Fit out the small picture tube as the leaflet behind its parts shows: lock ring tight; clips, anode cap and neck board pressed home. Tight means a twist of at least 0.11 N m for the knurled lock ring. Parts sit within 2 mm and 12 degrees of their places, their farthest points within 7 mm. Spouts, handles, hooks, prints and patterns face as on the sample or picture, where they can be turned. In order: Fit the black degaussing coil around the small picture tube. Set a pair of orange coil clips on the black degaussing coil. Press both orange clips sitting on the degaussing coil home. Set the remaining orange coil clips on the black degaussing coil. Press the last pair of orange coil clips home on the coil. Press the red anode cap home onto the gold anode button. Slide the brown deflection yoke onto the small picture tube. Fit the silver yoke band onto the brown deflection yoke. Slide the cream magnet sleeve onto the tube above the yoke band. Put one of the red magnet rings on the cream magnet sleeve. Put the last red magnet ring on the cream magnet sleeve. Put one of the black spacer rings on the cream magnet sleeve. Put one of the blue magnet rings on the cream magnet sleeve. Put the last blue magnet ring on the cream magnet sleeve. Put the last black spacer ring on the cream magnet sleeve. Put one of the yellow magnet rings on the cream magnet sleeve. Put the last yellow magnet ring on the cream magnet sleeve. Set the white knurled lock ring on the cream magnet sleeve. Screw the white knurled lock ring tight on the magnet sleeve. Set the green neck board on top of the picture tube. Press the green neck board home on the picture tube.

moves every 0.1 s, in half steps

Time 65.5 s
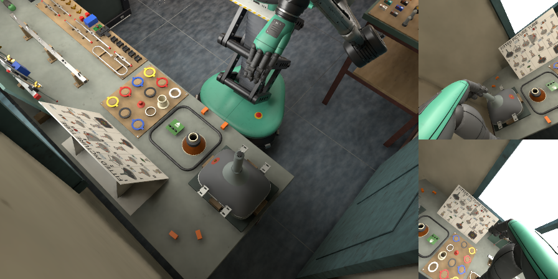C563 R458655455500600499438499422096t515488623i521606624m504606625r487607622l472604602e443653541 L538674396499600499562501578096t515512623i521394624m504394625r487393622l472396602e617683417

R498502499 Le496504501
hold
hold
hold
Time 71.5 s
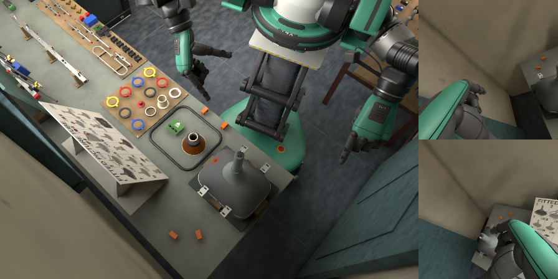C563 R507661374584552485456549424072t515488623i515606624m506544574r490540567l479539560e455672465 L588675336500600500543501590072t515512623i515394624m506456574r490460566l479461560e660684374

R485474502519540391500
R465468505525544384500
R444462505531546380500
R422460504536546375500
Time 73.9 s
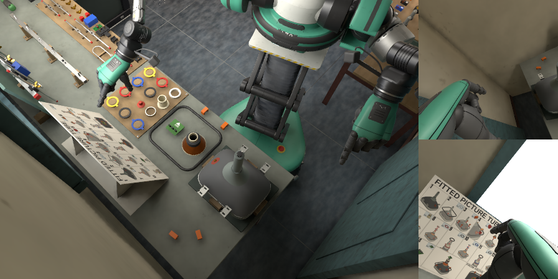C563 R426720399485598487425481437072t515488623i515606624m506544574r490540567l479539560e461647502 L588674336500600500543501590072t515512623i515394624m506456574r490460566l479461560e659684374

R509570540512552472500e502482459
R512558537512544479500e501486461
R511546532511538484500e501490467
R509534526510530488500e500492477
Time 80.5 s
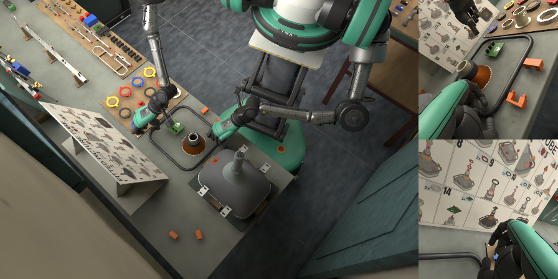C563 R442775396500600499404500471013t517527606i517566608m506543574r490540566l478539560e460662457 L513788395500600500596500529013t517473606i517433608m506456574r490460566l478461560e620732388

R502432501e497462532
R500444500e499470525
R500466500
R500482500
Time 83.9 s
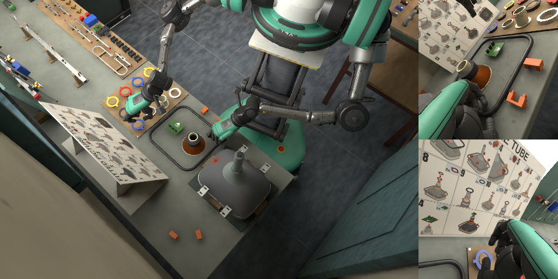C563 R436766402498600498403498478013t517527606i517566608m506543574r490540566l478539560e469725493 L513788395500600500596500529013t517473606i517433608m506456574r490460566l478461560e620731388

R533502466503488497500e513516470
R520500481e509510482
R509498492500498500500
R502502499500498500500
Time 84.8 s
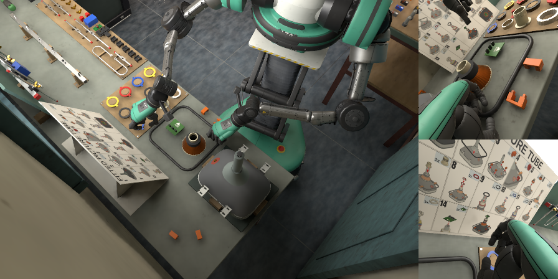C563 R442766396500600500404500470013t517527606i517566608m506543574r490540566l478539560e471728489 L513788395500600500596500529013t517473606i517433608m506456574r490460566l478461560e620731388

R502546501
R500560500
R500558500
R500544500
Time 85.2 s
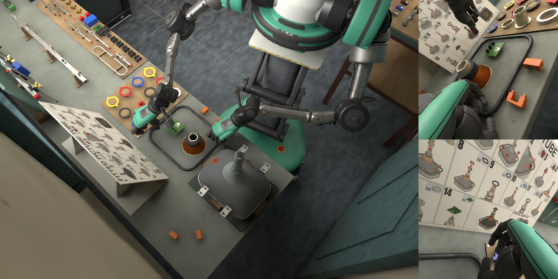C563 R442777396500600500404500470013t517527606i517566608m506543574r490540566l478539560e474731489 L513788395500600500596500529013t517473606i517433608m506456574r490460566l478461560e620731388

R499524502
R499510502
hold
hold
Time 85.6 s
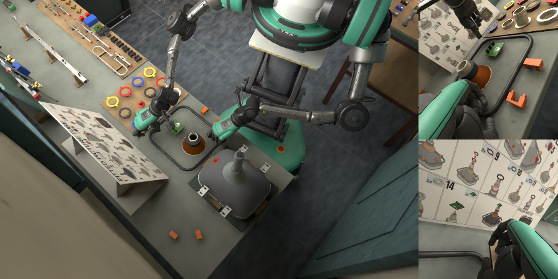C563 R442781396500600500404500470013t517527606i517566608m506543574r490540566l478539560e475731489 L513788395500600500596500529013t517473606i517433608m506456574r490460566l478461560e620731388

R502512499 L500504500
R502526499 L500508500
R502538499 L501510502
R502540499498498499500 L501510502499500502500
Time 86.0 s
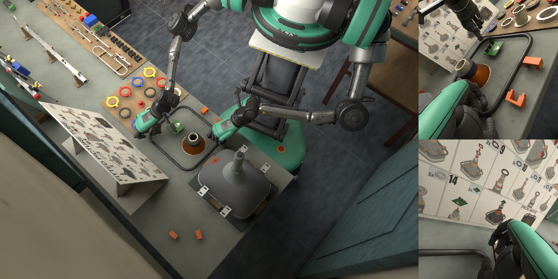C563 R443786396500600500404500470013t517527606i517566608m506543574r490540566l478539560e476733489 L513790395500600500596500529013t517473606i517433608m506456574r490460566l478461560e620732388

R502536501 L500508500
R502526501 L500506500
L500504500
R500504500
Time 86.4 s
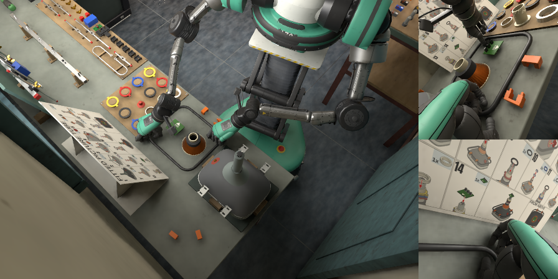C563 R443791396500600499405500470013t517527606i517566608m506543574r490540566l478539560e477734488 L513791395499600500596501529013t517473606i517433608m506456574r490460566l478461560e621732389

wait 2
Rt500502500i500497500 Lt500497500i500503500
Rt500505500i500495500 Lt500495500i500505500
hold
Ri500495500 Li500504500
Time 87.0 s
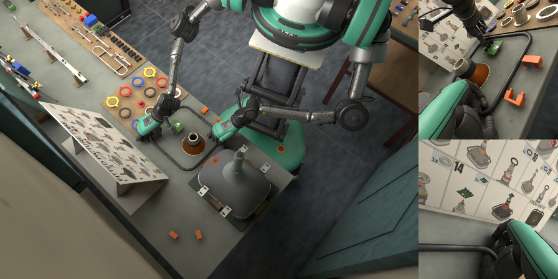C563 R443791396500600499405500470007t517531606i518562608m506543574r490540566l478539560e477734488 L513791395499600500596501529007t517469606i518437607m506456574r490460566l478461560e621732389

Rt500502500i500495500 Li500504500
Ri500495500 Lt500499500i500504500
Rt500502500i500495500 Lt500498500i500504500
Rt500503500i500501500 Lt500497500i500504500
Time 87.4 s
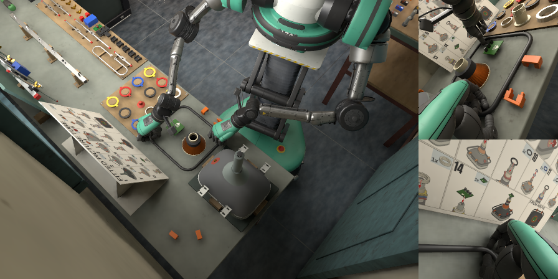C563 R443791396500600499405500470002t517533606i518558608m506543574r490540566l478539560e477734489 L513791395499600500596501529003t517467606i518441607m506456574r490460566l478461560e621732389

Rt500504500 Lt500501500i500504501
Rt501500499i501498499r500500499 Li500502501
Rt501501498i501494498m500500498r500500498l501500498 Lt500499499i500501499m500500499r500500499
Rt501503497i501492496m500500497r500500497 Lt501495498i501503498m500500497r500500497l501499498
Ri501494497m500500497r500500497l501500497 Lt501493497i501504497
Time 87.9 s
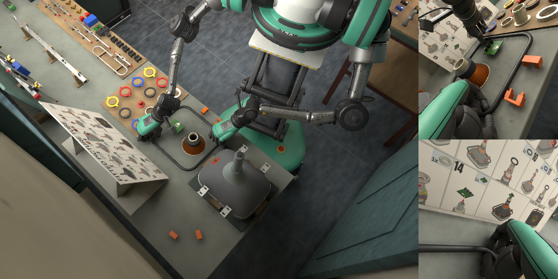C563 R443792396500600499405500470001t518534605i519556607m506543572r490540565l479539558e477734489 L513791395499600500596501529002t517466606i519443607m506456573r490460565l479461559e621732389

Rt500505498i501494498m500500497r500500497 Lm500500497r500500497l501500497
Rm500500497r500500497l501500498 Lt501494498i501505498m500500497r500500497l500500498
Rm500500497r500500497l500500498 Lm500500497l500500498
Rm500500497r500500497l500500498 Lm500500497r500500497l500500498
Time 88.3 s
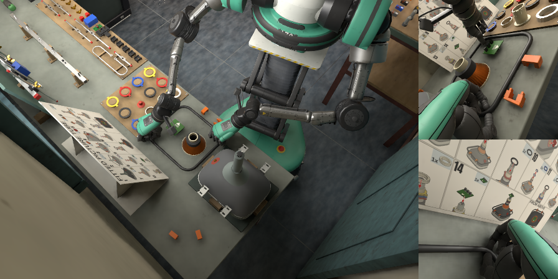C563 R443791396500600499405500470000t517535606i519556608m506543568r490540561l479539555e477734489 L513791395499600500596501529000t518465606i519444607m506456569r490460561l479460556e621732389

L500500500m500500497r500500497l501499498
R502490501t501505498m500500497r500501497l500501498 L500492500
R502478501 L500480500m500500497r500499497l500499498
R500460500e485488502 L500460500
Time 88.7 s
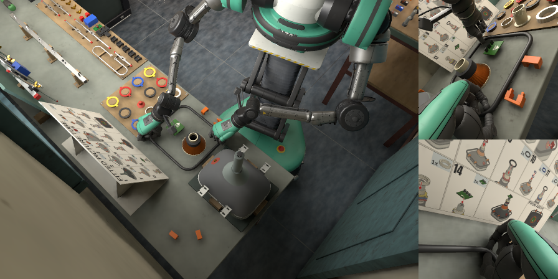C563 R443790396500600499405500470000t517535606i519556608m506544565r490541558l479540553e477734489 L514790395499600500596501529000t518465606i519444607m506456566r491460559l479459554e621732388

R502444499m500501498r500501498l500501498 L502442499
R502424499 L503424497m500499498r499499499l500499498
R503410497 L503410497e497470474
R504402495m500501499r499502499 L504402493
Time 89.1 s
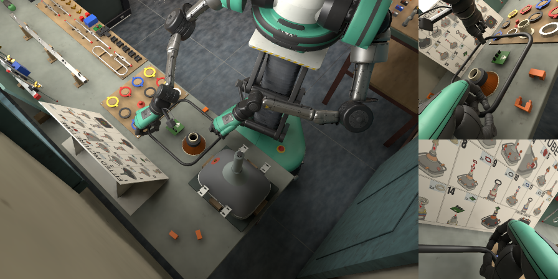C563 R443775395500600499405500470000t518535606i519556608m506544563r490542556l478541551e473730489 L514775395499600500596501529001t518465606i519444607m506455563r490458557l478458551e621728385

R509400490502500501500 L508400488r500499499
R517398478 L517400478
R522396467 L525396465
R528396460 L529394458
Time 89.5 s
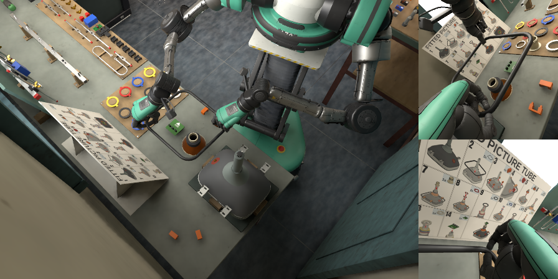C563 R446755391500600500405500470001t518535606i519556608m506545563r490543556l478541551e471727482 L517754391499600500596501530001t518465606i519444607m506455563r490457556l478458551e623721379

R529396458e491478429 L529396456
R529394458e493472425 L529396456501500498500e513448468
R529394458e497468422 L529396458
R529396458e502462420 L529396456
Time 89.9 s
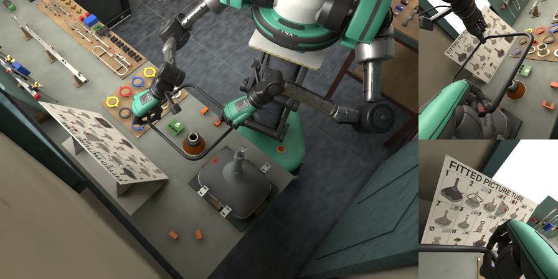C563 R452733383500600500405500470001t518535606i519555608m506545562r490543556l478541551e470722467 L523733382499600500596501530001t518465606i519444608m506455563r490457556l478458551e626711373

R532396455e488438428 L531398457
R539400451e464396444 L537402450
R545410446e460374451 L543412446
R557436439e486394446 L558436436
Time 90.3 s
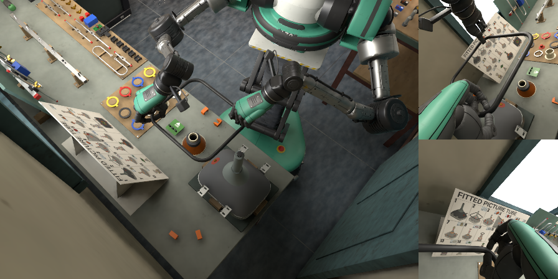C563 R460713372500600500405500470001t518535606i519556608m506545562r490543556l478541551e465703454 L531713372499600500596501529001t518465606i519444607m506455563r490457556l478458551e630702369

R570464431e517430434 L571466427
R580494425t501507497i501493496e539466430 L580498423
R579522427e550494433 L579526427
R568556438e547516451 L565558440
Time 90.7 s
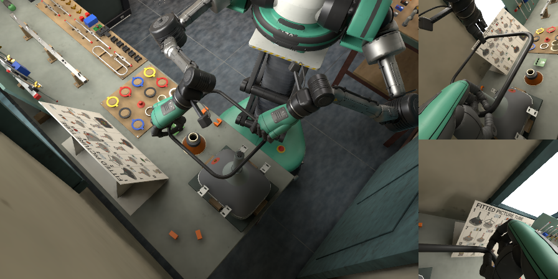C563 R475711358500600501405500470001t518535606i519555608m506545562r490543556l478541551e471694440 L546711358499600500596501529001t518465606i519444608m506455563r490457556l478458551e645700371

R551580452 L551582452
R540600464 L539600466
R534606468 L534604470
R533606472 L531606473
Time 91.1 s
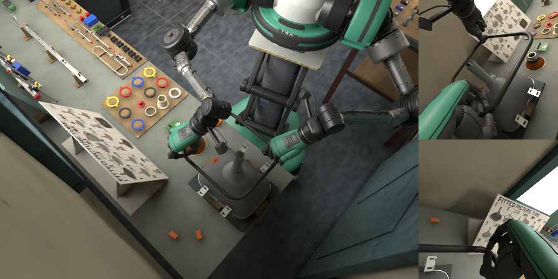C563 R484730349500600501405500470001t518535606i519556608m506545562r490543556l478541551e479701435 L555730349499600500596500529001t518465606i519444608m506455563r490457556l478458551e656705378

R531602473 L529604473
R525596478e527530493 L523598479
R517590486e521526498 L514588487
R508580494e516526503 L507578496
